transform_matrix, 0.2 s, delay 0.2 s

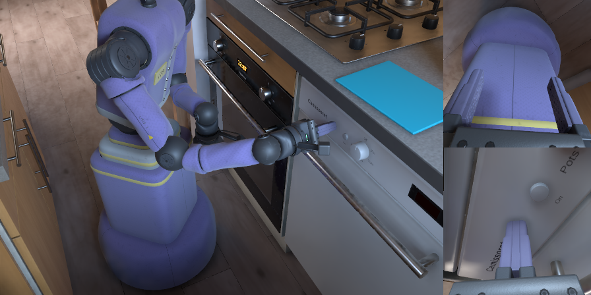R 559 -33 743, 66 75 -3, 35 -35 -87, 0. L 226 3 502, 0 0 -100, 0 -100 0, 68. Camera 608 -852 1366, -28 70 -66, 94 35 -3
right matrix: 0.659 0.353 0.664 0.559 -0.567 -0.347 0.747 -0.033 0.494 -0.869 -0.029 0.743; gripper: 0.000
left matrix: 1.000 0.001 -0.002 0.226 0.001 -1.000 0.002 0.003 -0.002 -0.002 -1.000 0.502; gripper: 0.068

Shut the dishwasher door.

right matrix: 0.661 0.350 0.664 0.560 -0.567 -0.347 0.747 -0.032 0.492 -0.870 -0.031 0.742; gripper: 0.007
left matrix: 1.000 0.001 -0.001 0.227 0.001 -1.000 0.001 0.003 -0.001 -0.001 -1.000 0.502
